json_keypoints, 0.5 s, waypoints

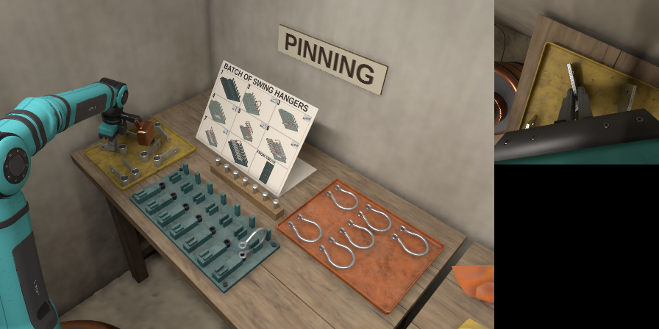R 475 552 29, -15 14 -98, 70 71 0, 7. Base. Camera 258 -609 900, 42 62 -66, 83 -56 0
{"arm": {"points": [493.1, 534.8, 146.5, 465.6, 542.1, 29.1, 484.7, 561.5, 29.0]}, "base": [0.0, 0.0, 0.000]}

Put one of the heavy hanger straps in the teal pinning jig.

{"arm": {"points": [493.5, 532.7, 171.6, 468.7, 542.6, 54.2, 482.7, 556.9, 54.1]}, "base": [-0.1, 0.2, 0.000]}
